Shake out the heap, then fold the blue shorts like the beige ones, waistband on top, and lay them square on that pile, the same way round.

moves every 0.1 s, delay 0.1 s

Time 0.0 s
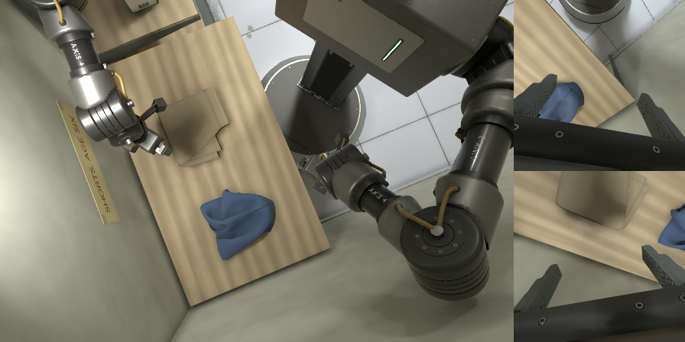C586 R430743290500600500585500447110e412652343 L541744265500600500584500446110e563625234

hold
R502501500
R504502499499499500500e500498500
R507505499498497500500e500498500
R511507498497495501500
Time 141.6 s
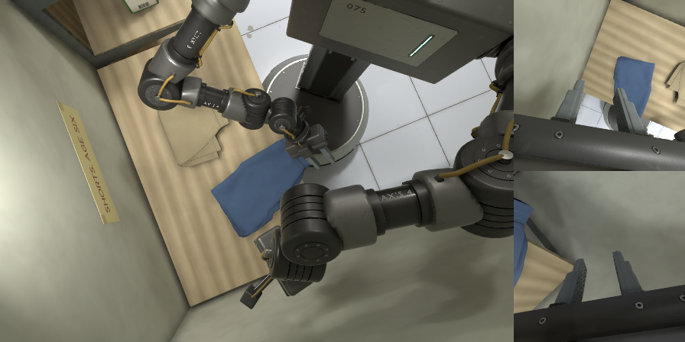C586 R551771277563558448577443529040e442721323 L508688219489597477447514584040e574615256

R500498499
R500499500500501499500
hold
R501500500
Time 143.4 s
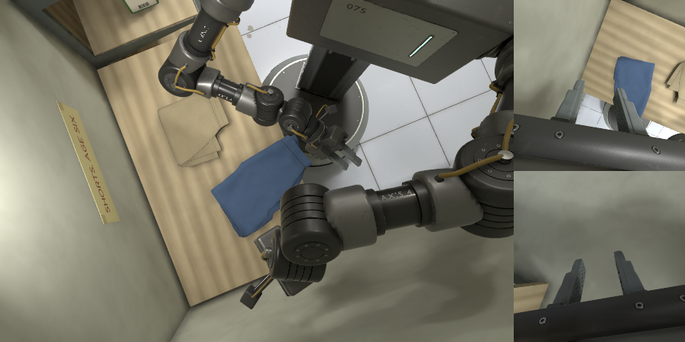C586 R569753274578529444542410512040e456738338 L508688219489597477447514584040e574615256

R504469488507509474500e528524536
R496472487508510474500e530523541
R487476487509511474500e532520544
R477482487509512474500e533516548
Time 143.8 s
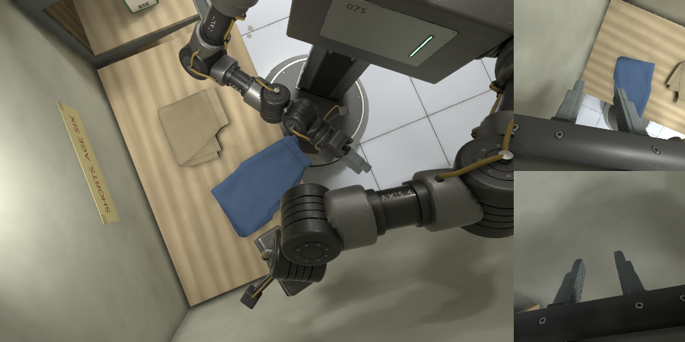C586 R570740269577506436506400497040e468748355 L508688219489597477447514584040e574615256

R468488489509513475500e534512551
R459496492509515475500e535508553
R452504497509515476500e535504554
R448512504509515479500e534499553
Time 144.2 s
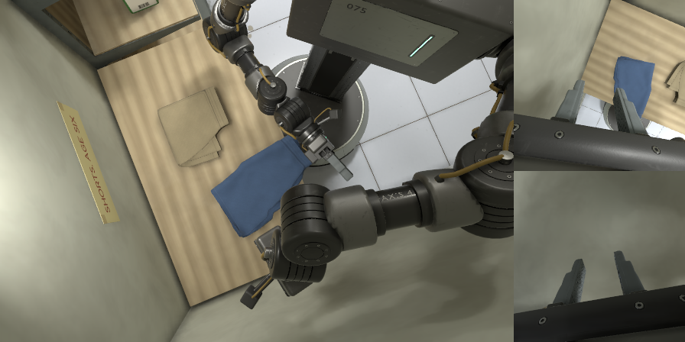C586 R555736265561490422467407486040e482751377 L508688219489597477447514584040e574615256

R445518511509515481500e534494553
R444522518509515483500e533490551
R444526525509515484500e532487549
R446527531508515486500e529484546
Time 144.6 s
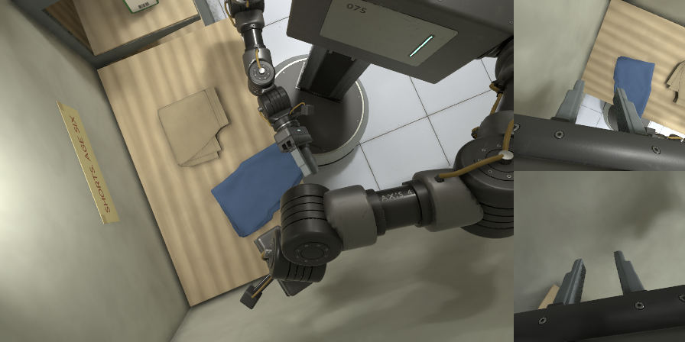C586 R530745270540488409440422484040e496748399 L508688219489597477447514584040e574615256

R449527536508514488500e527481543
R454524539507513490500e525479538
R459522540507512492500e523479534
R465519539506510494500e520480529
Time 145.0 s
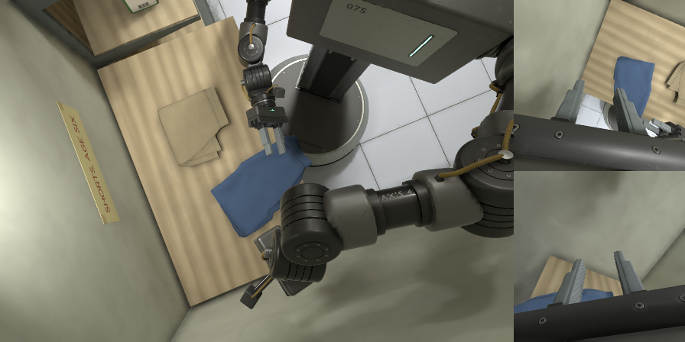C586 R509756287519494402424436489040e506739416 L508688219489597477447514584040e574615256

R470515536505508495500e517482523
R475512533505507496500e514483520
R481509527504506497500e511486515
R486506520502504498500e509490511
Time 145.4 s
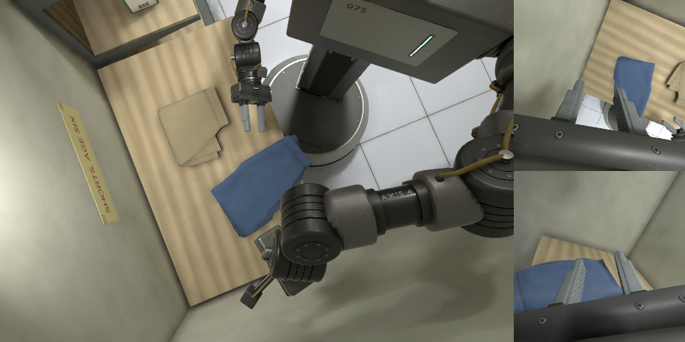C586 R497762302508502400419442493040e512731425 L508688219489597477447514584040e574615256

R492503512501503499500
R497501505
hold
hold
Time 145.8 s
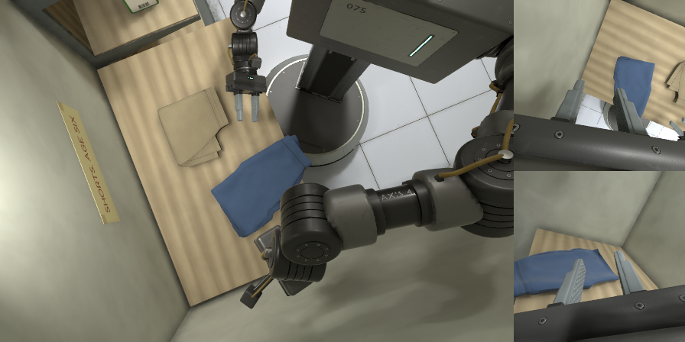C586 R493763307504503400418443495040e513730427 L508688219489597477447514584040e574615256

hold
B500500497
B500500487
B500500474
L498500501 B500500461
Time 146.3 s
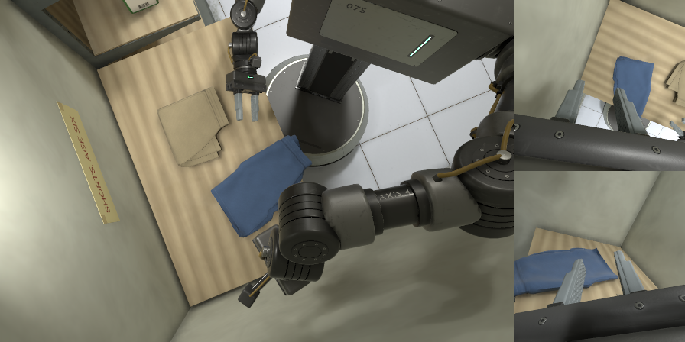C586 R492763308502503400418443497040e516730429 L505688221488597478449514585040e570615256

R499500501 B500500450
B500500441
R499500501 L499499501 B500500433
B500500428
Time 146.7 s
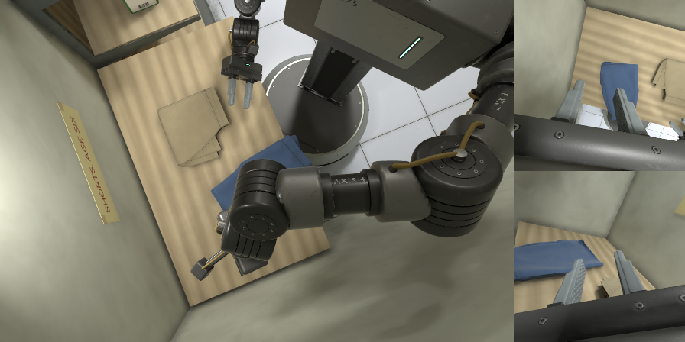C586 R485763321486503401418443510040e528730437 L483688233485597480464514592040e551615258

B500500425
L500500501 B500500424
B500500427
B500500431
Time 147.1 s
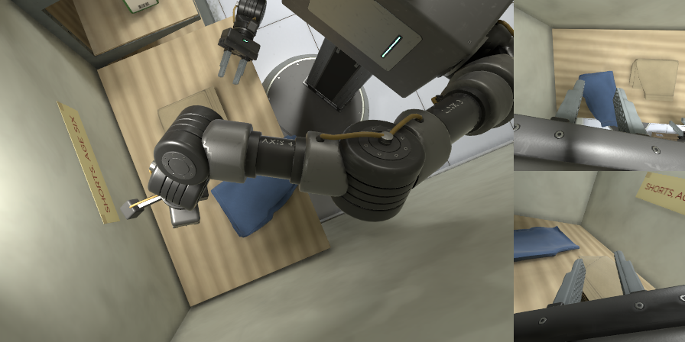C586 R478763341464503407423443528040e547730444 L455688256481597483486514598040e528615264

B500500435
B500500443
L501500499 B500500453
B500500464
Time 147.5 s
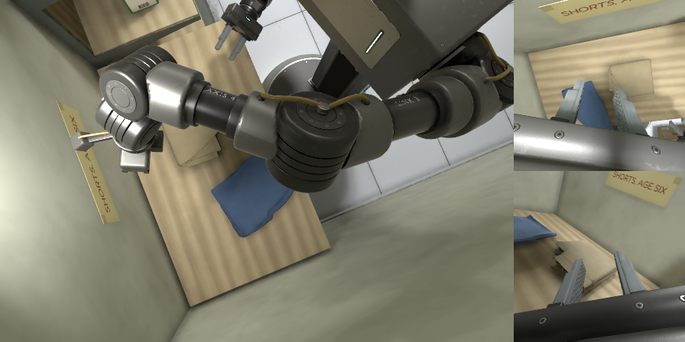C586 R476763359447503415429443542040e562730446 L438688279478597487504514599040e512615273

L501500498 B500500477
B500500489
R501500498 L501500497
hold
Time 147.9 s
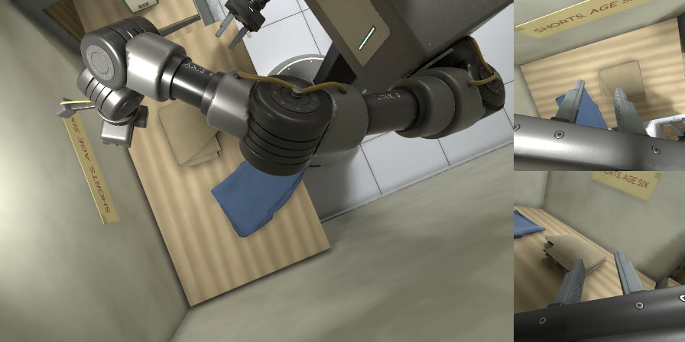C586 R476763364442503419432443546040e566730446 L433688286478597488510514598040e508615275

R500500499500500499500
hold
L500499501
hold
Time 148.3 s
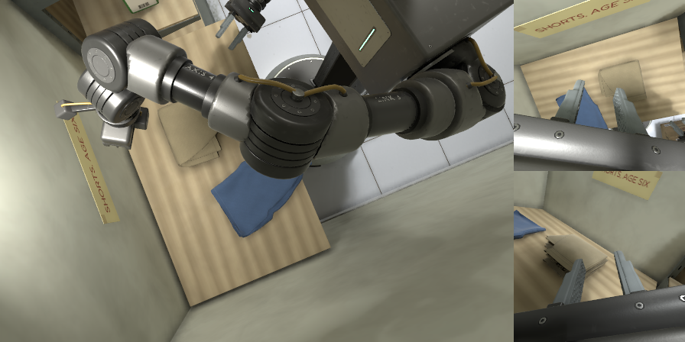C586 R476764364442503419432444546040e565730446 L433688286477597489510514599040e508615275

hold
hold
hold
L500503501
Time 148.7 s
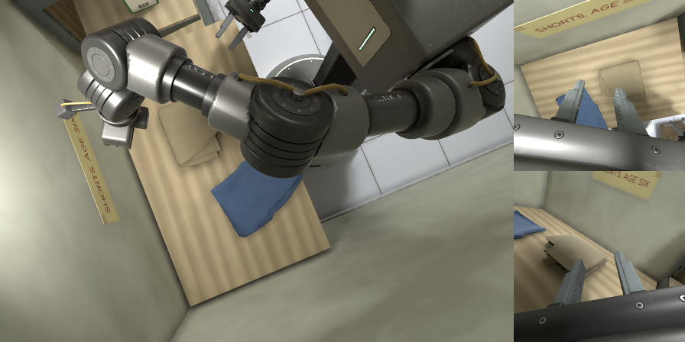C586 R476763363442503419432444546040e565730446 L434687286477597489510514599040e508615275

L501508504501500499500
L502514507503501499500
L502520509504501499500
L504526512505501498500e494519490
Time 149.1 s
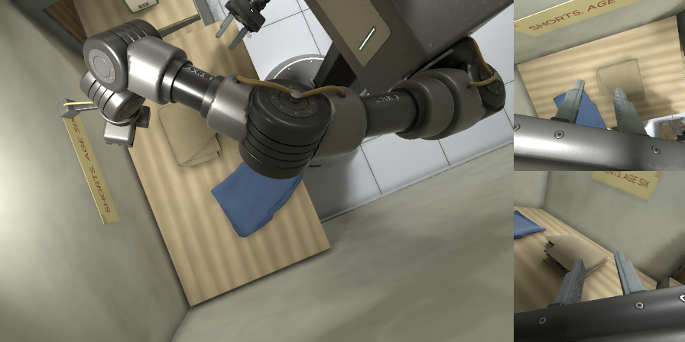C586 R476764364442503419432444546040e565730446 L434692288478597491511511599040e507619273

L505531516506501498500e493524488
L506534520508501498500e493528486
L508537523509500498500e493532485
L511539526510500498500e494536484
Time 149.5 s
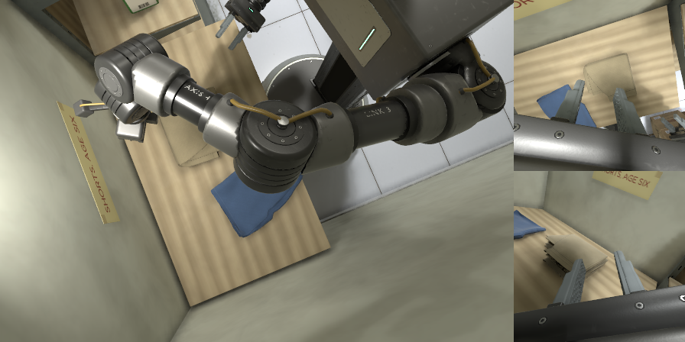C586 R476764364442503419432444546040e565730446 L436706296481598502512501599040e504631267

L513541530511500498500e495540484
L514541534513499498500e496546484
L515539536514497499500e499550482
L517537537515496499500e501554483
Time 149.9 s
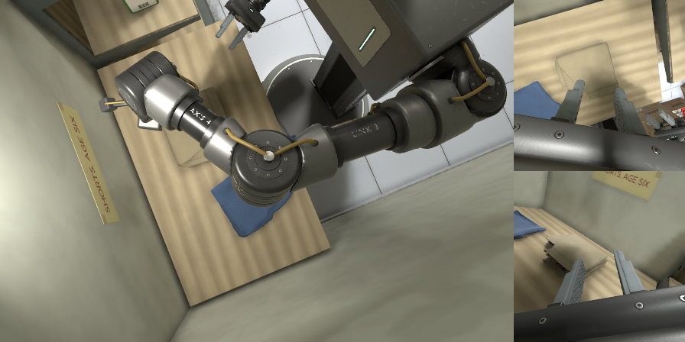C586 R476763364442503419432444546040e565730446 L442723309484597518511483598040e502650261

L518533537516495499500e505555485
L519529537517494499500e509560487
L519525535517492499500e513562489
L518521533517489499500e517562492
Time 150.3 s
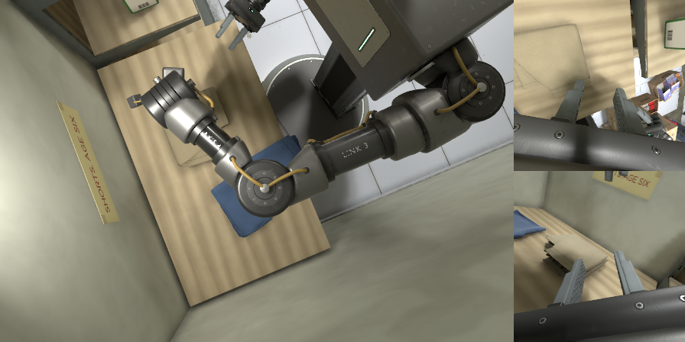C586 R476763364442503419432444546040e565729446 L449737325483590539502460592040e505675255

L517519529517487499500e522565494
L516516524517485498500e527564496
L515514518517484498500e531562498
L514511512516482497500e535558501
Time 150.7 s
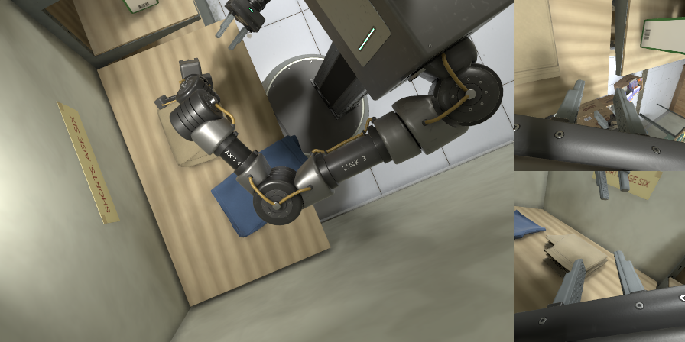C586 R476763364442503419432444546040e565730446 L457745337475579556483439578040e516702254

L513512506515481496500e539556504
L513513500514480496500e543554506
L514514495512479495500e545550508
L515515489511478494500e547545510
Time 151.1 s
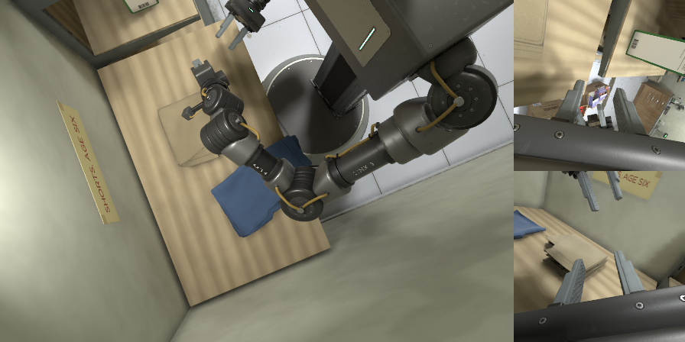C586 R476764364442503419432444546040e565730446 L462750339461568563460426555040e534725256

L515516485509478494500e548539511
L517518482508478494500e549535512
L518518480507479493500e547530513
L520519478506480493500e546526514
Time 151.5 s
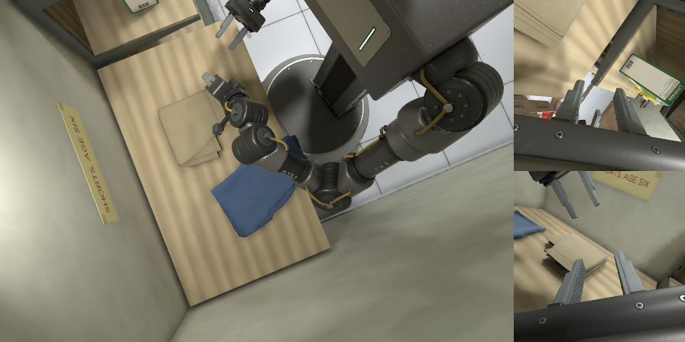C586 R476764363442503419432444546040e565730446 L469757332448564556439426528040e555740261

L521519478504481493500e544521513
L522519478503482493500e541516513
L522518479502484493500e538513512
L521516481502486494500e533510511
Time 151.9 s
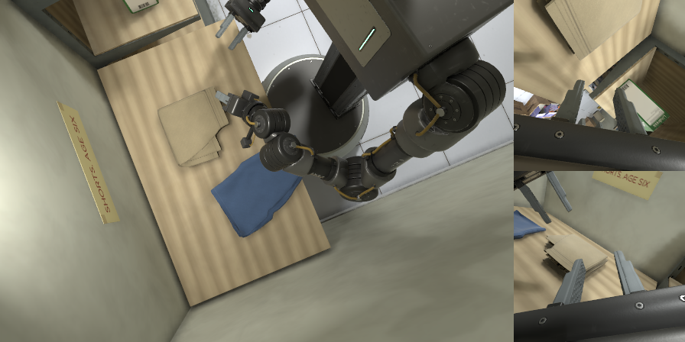C586 R476763364442503419432444546040e565730446 L479766322441567545427432504040e573747266

L520514483501488494500e529507510
L518512485501490495500e525505508
L515509488500491496500e521504507
L511507492500494497500e514503505
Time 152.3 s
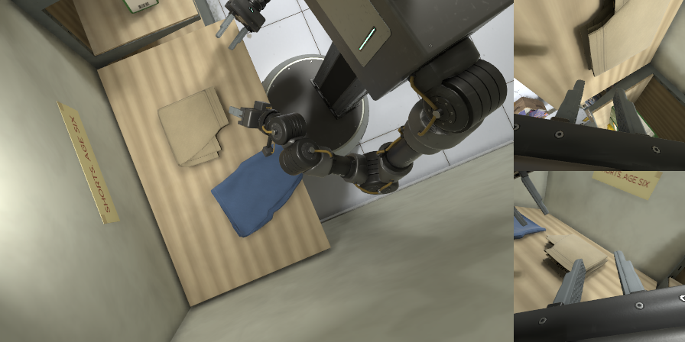C586 R476764364442503419432444546040e565730446 L487771315439571536422438490040e584750270

L508505494500496498500e510501504
L504503497500498499500
hold
hold
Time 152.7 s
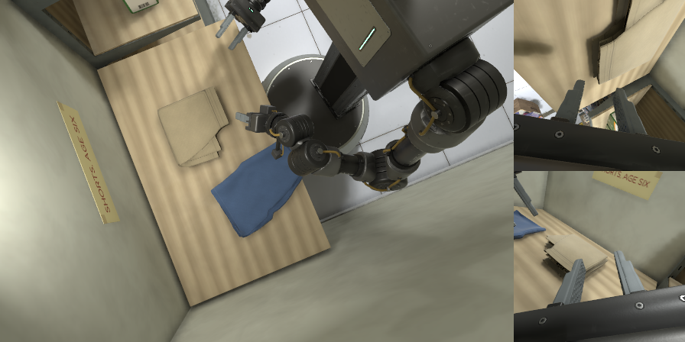C586 R476763364442503419432444546040e565730446 L490773313439572533421440486040e587750271

L500500500
hold
L501500500500499500503
L505500499499499501500
L510501498499498502504
L516502496498496504500
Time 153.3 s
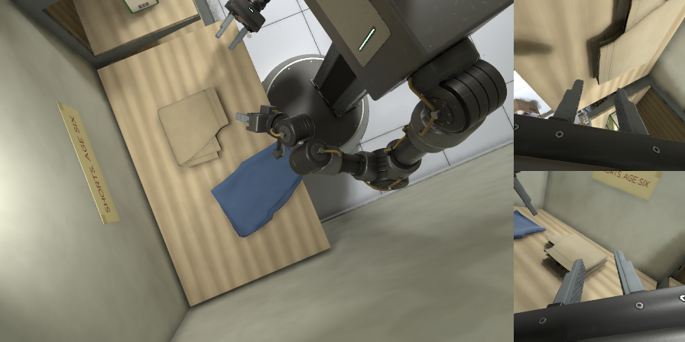C586 R476764363442503419432444546040e565730446 L491773313438572532422439486044e591751273

L522502494497495506503
L529502492496494508500
L533503491495493509500
L536504489494491510500
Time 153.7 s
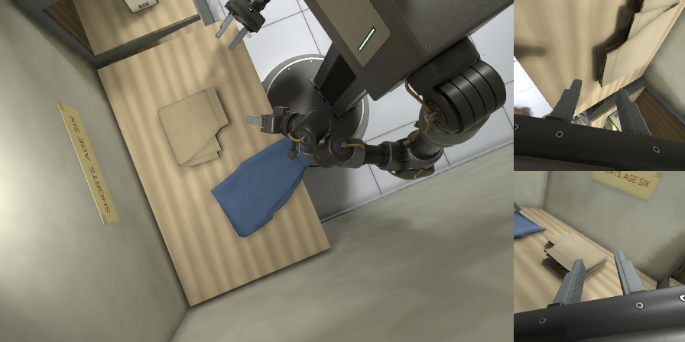C586 R476763363442503419432444546040e565730446 L502774310430567524429432482047e617749287

L539505487494490511505
L542506485493489511500
L541506484493490511500
L540507484494490511500
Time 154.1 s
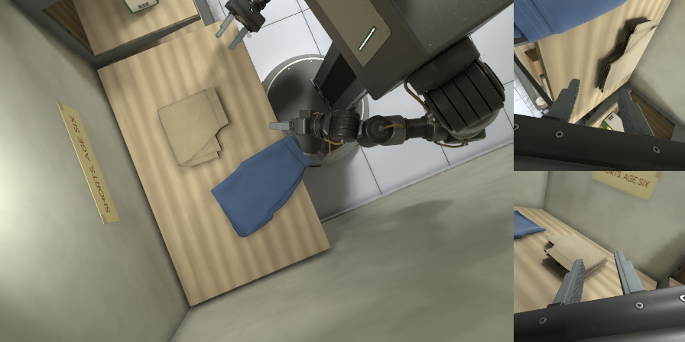C586 R476763364442503419432444546040e565730446 L518776305419557508442421480052e643737307

L538507485494490511505e536468525
L534507486494491510500e527473520
L530508487495492509500e520478513
L524509487496493507500
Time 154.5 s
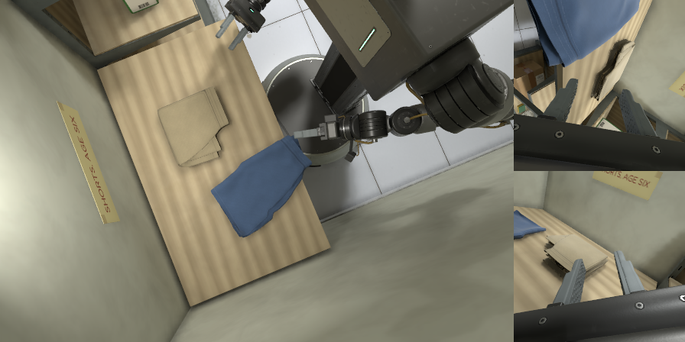C586 R476763364442503419432444546040e565730446 L534779299411544493458411481057e655725314

L519510487497495506505
L514511487498496505500
L510513488498496504500
L508516488498496504500
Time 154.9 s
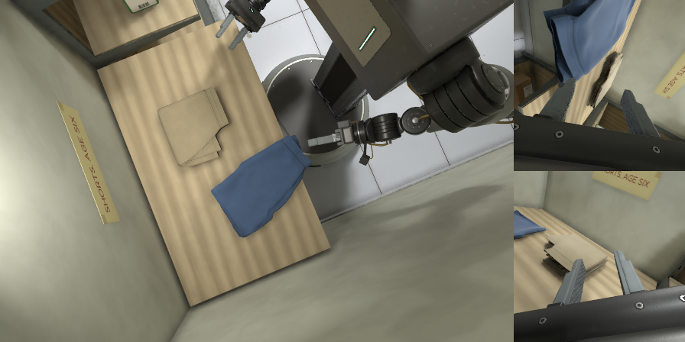C586 R476763363442503419432444546040e565730446 L542784293408536484467407482062e657723314

L508518489498497504505
L508519489498498503500
L507519490499498502500
L504517492499498501500
